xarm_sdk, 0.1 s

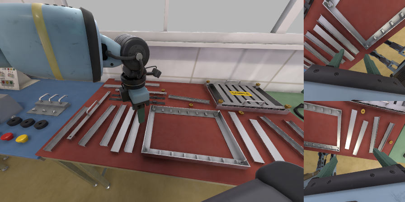R 307 -548 296, 0 0 -100, 0 -100 0, 110. L 470 -44 173, 0 0 -100, -99 -17 0, 61. Base. Head -16 40. Camera 205 -23 445, 74 -21 -64, -27 -96 0
right.set_servo_cartesian([307.3, -548.0, 295.9, -180.0, 0.0, 0.0])
right.set_gripper_position(850)
left.set_servo_cartesian([469.9, -44.2, 173.4, -179.8, 0.2, -80.4])
left.set_gripper_position(472)
base.move(0.0, 0.0, 0.0)
head.move(-15.7, 39.6)

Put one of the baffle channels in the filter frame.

right.set_servo_cartesian([307.5, -547.9, 296.0, -180.0, 0.0, 0.0])
left.set_servo_cartesian([493.4, -38.3, 141.4, -179.8, 0.2, -59.4])
left.set_gripper_position(418)
